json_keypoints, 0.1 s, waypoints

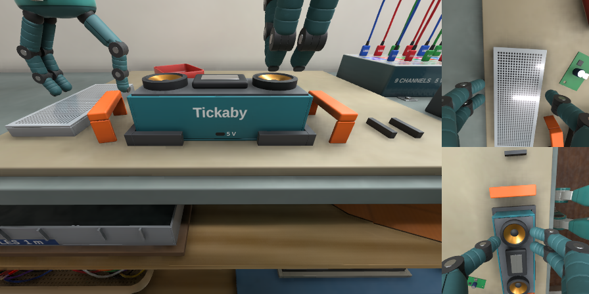R 398 -59 101, -1 1 -100, -100 1 1, 40, tips 0 -29 145, 12 28 147, -12 28 147. L 490 210 43, 1 0 -100, 2 -100 0, 85, tips 0 51 145, 12 -50 147, -12 -51 147. Base. Head 0 33. Camera 191 0 118, 83 0 -55, 0 -100 0
{"right": {"points": [398.4, -59.7, 220.7, 427.7, -59.2, 100.5, 367.4, -58.8, 100.9], "thumb": [0.0, -29.3, 145.3], "index": [11.5, 28.1, 146.5], "middle": [-11.5, 28.1, 146.5]}, "left": {"points": [488.2, 210.3, 163.0, 490.7, 157.5, 43.2, 489.1, 262.0, 42.7], "thumb": [0.0, 51.0, 145.2], "index": [11.5, -50.2, 146.8], "middle": [-11.5, -51.0, 146.7]}, "base": [0.0, 0.0, 0.000], "head": [0.001, 0.584]}

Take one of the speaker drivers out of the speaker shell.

{"right": {"points": [397.5, -60.3, 218.8, 423.0, -58.9, 98.8, 372.2, -59.0, 98.8], "thumb": [0.0, -26.0, 144.3], "index": [11.5, 23.3, 145.6], "middle": [-11.5, 23.4, 145.6]}, "left": {"points": [486.5, 209.4, 172.1, 489.0, 157.4, 52.1, 487.3, 261.2, 52.0], "thumb": [0.0, 51.6, 145.1], "index": [11.5, -50.4, 146.7], "middle": [-11.5, -49.8, 146.7]}, "base": [-0.2, 0.1, 0.000], "head": [0.001, 0.581]}
